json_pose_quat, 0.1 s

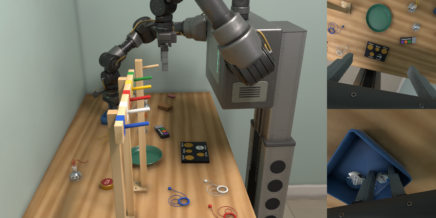R 561 -378 16, 0 0 -100, 61 -80 0, 26. L 315 -23 394, 0 0 -100, 0 -100 0, 110. Base. Camera 373 1221 769, -4 -91 -41, -100 5 -2
{"right": {"position": [0.561, -0.378, 0.016], "rotation": [0.000, 0.947, 0.320, 0.000], "gripper": 0.026}, "left": {"position": [0.315, -0.023, 0.394], "rotation": [0.000, -1.000, 0.000, 0.000], "gripper": 0.110}, "base": [0.000, 0.000, 0.000]}

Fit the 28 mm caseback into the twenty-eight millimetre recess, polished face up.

{"right": {"position": [0.560, -0.378, 0.031], "rotation": [-0.001, 0.947, 0.320, -0.001], "gripper": 0.023}, "left": {"position": [0.316, -0.023, 0.394]}}
